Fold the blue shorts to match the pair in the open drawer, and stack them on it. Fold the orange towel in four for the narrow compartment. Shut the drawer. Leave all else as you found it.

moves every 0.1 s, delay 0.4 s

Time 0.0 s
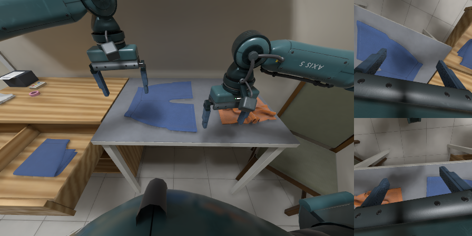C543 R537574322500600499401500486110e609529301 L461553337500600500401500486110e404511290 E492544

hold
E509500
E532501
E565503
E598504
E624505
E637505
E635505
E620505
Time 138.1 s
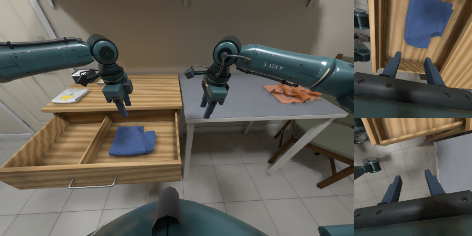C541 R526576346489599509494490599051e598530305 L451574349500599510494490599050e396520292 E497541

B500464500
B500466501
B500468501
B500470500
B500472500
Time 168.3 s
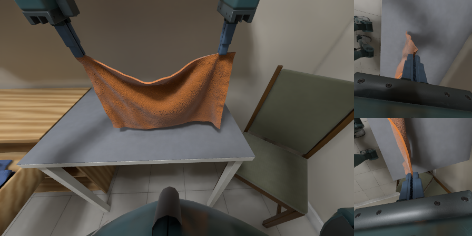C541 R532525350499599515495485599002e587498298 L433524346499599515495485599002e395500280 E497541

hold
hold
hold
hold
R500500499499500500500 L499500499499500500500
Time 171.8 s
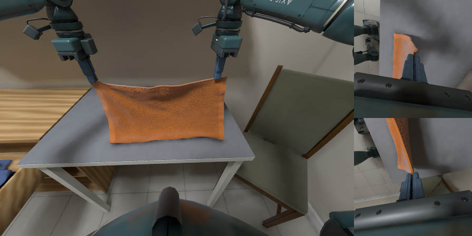C541 R535548360500600501495499600002e585507304 L429547354500600501495499600002e397508287 E497541

R500513517506500500500 L499513517506500500500
R499513518506500500500 L499514518506500500500
R499514518506500500500 L500514518506500500500
R500514518506500500500 L499514518506500501500
R500513518506500500500 L499513518506500501500
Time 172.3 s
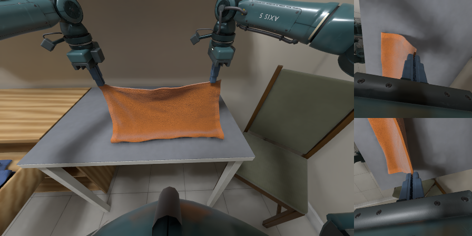C541 R534555368499600509495491599002e584511307 L428554363499600509495491599002e398511290 E497541

R499513518507500500500 L499513518507500500500
R499513518507500501500 L499513518507501500500
R499512517506500501500 L499512516506500500500
R499511516506500500500 L499511515506500501500
R499509513505500500500 L499509513505500500500
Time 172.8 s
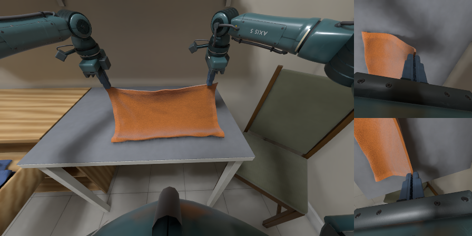C541 R534562378499598520495480598002e582515309 L428562372499598520495480598002e399516293 E497541

R500507510504500500500 L500507511504500500500
R500505507503500500500 L500505507503500500500
R500503505503500500500 L500503504503500500500
L499501502
hold
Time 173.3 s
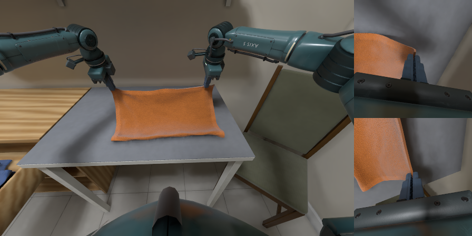C541 R533569386499595530495470595002e581519310 L427568381498595530495469595002e400520295 E497541

hold
R500500500
hold
hold
hold
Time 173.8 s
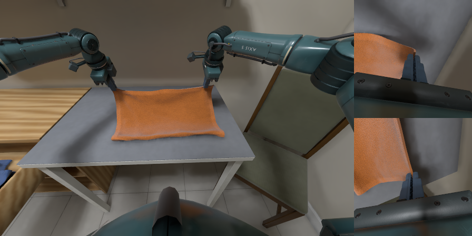C541 R533571389499594534495466594002e581520311 L427570384499594535495465594002e400521295 E497541

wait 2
R500501503501500500500 L500501503501500501500
R500502506502500500500 L500502505502500501500
R500503509503500500500 L499503509503500500500
R500504511504500500500 L498504512504500500500
R499504513505500500500 L499505513505500500500
R500504514505500501500 L499505513505500500500
R500504514505500501500 L499504513505500500500
R500504513505500500500 L499504513505500501500
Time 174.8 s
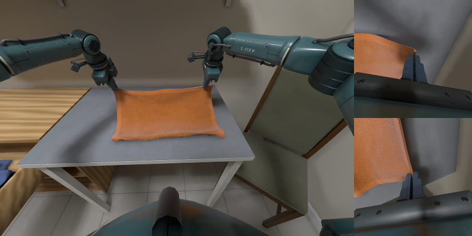C541 R533572392498593536496464593002e580521311 L427571386498593537495463593002e401522296 E497541

R500504513505500500500 L499504514505500501500
R500504513505500500500 L499504513505500500500e505501504
R500504513505500500500 L499504513505500500500
R499504513505500500500 L500503512505500500500
R500503510504500500500 L500503510504500500500
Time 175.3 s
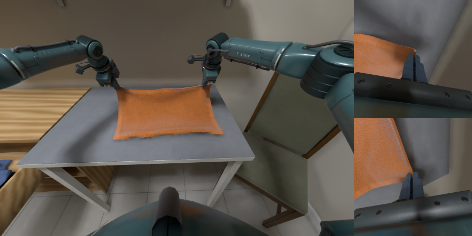C541 R533575399498590544496456590002e578523313 L427574393498589545496455589002e402524298 E497541

R500502507503500500500 L499502507
L499501503
L500500501501500500500
hold
R500500500
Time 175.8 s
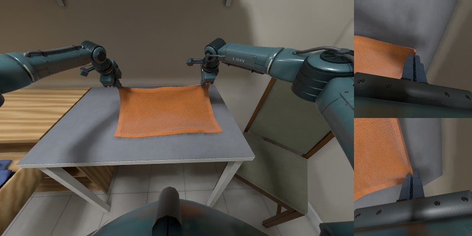C541 R533577405498586551496449586002e575526314 L426576400498586552496448585002e405526300 E497541

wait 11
R500499499 L500499499
R501499497 L500498497
R502498494 L501497494
R502497491501500501500 L502497490
R502496488 L502497487
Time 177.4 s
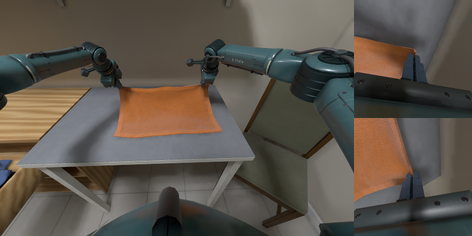C541 R533577406498585552496448585002e575526314 L426576401498585553496447585002e405527300 E497541

R502496485501500500500 L502496484501500500500
R503497483502500500500 L503496482502500500500
R504498482502500500500 L503497481
R504499482502500500500 L504499480501501500500
R503500482 L504500480502501500500e486494487
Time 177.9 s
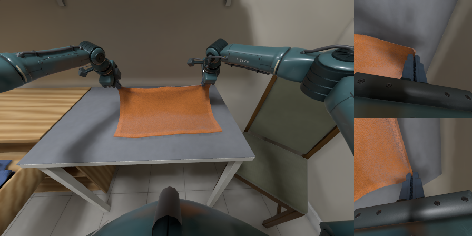C541 R534576402497585553496447585002e580524312 L427575397497585553496447585002e401525297 E497541

R503501481501500500500 L503501480502500500500e487494487
R503502481502500500500 L503501481
R504503482502500500500 L504503481501500500500
R504503483502500500500 L503503481502500500500
R503503482 L503503481502500500500
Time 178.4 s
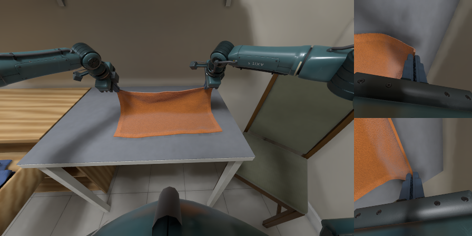C541 R535575393497583556496444583002e589522308 L429573387497583556496444583002e393522290 E497541

R503503482501500500500 L503503482
R503504483502500500500 L504503483501500500500
R503505484502500500500e510497492 L504504482502500500500
R503505484502500500500 L503505482502500500500
R503506484502500500500 L503506483502500500500e493500491
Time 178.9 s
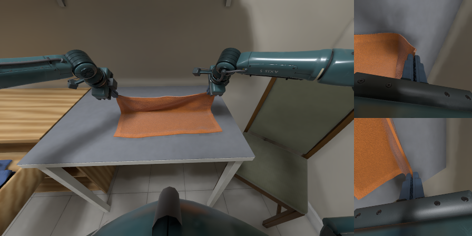C541 R537576382497581558496442581002e597521303 L430574376497581558496441581002e387522284 E497541

R504508484 L504507484
R504509485501500500500 L503509484501500500500
R503510485502500500500 L503510484502500500500
R503511485502500500500 L503511484
R503511486502500500500 L503511485502500500500
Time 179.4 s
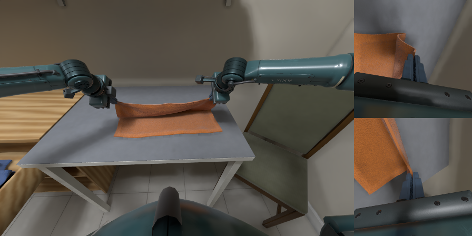C541 R539579373497579561496439579002e603520299 L432577367497579561496439579002e383522279 E497541

R503511487502500500500 L502511486
R502512487502500500500 L502512486502500500500
R501512487 L501513486
R500513487502500500500 L501513486502500500500
R500514487 L501513487
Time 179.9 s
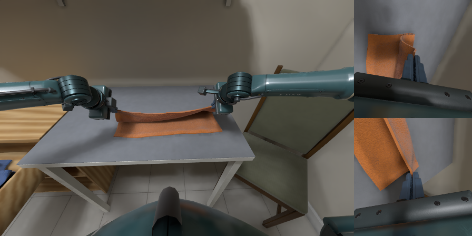C541 R541584365497577563496436577002e608523296 L434582358497577563497436577002e379525275 E497541

R500515488502500500500 L501515487502500500500
R501516490 L500516488e498506497
R501516491502500500500 L500517490502500500500e498505498
R501516492502500500500 L501516492
R500515493502500500500 L501516492
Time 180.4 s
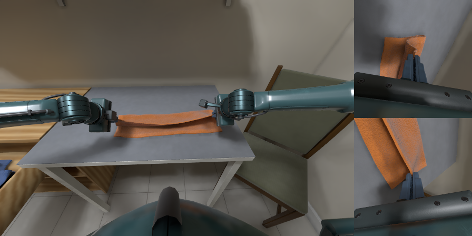C541 R541591358497575566496434575002e610527295 L434589351497575566497434575002e377529272 E497541

R500515494 L500515493501500500500
R500513495501500501500e499506501 L500513495
R500510497e499504501 L500510497501500500500
R500506498501500500500e499504501 L500507498501500500500
R500504499e499503501 L500505499
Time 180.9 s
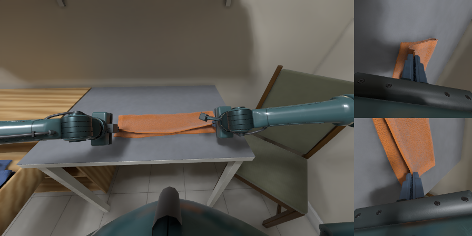C541 R542599353497573568496432573002e611532295 L435598345496573568497432573002e376533271 E497541

Re499500501
R500500500
hold
hold
R500501497 L500501500
